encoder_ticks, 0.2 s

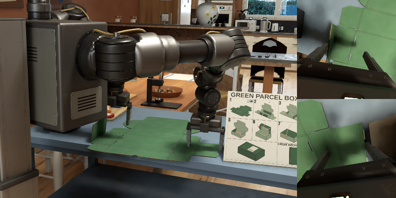R joints 95 27 -123 82 -51 3 -51, 616 -251 816, 16 8 -98, 32 -95 -3, 110. L joints 104 5 -119 104 -69 0 25, 499 101 884, 14 15 -98, 32 -94 -10, 110. Torso joints 712. Base. Camera -698 -875 1314, 81 55 -22, 56 -83 2
3124,2355,644,2982,1473,2084,1465,110,3230,2103,693,3227,1258,2052,2329,110,712,0,0,2048

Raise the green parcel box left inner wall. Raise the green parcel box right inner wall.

3123,2348,649,2976,1472,2096,1468,110,3170,2004,646,3086,1234,2088,2285,110,710,0,0,2048
